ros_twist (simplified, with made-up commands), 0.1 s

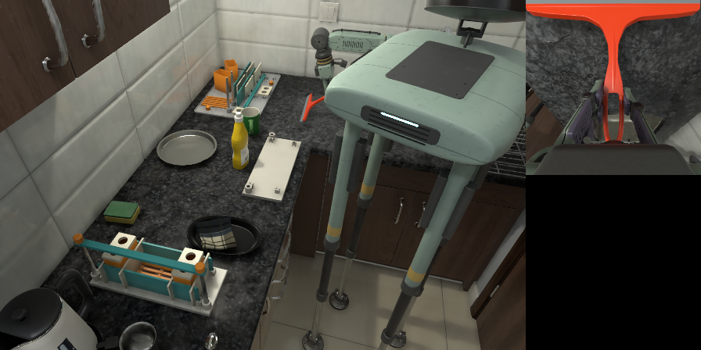R 408 488 109, 13 -27 -95, 90 43 0, 28. Base. Camera -911 -192 907, 59 47 -65, 63 -78 0

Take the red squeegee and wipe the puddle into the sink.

twist: {linear: {x: -0.018, y: 0.041, z: -0.063}, angular: {x: 0.00, y: 0.00, z: 0.00}}
gripper: {position: 0.000}
cmd_vel: {linear: {x: 0.000, y: 0.000}, angular: {z: 0.00}}
